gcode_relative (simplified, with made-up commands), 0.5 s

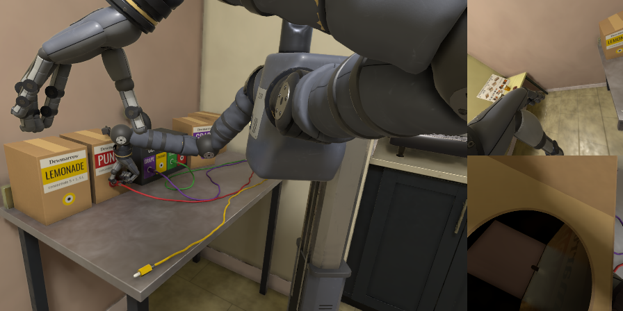R 573 -342 58, 45 18 -88, -52 -75 -42, 5, tips 14 33 107, 18 60 109, 7 45 62, -10 43 56, -22 42 51. L 384 315 441, 0 0 -100, -100 0 0, 96, tips 15 12 123, 21 -106 124, 4 -106 125, -13 -107 122, -28 -104 102. Base. Camera 237 682 523, -10 -95 -30, -99 8 8

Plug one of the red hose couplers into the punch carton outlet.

T1 G91 G1 X-8.9 Y5.6 Z-0.5 A-1.7 B-2.7 C-1.4 S14.8
T1 M100 (thumb) -2.8 -19.2 7.2
T1 M100 (index) -3.6 20.4 7.1
T1 M100 (middle) 0.0 -0.5 2.5
T1 M100 (ring) 0.1 -1.1 1.6
T1 M100 (little) 0.0 -1.2 1.3
M100 (base) 0.3 0.0 0.1
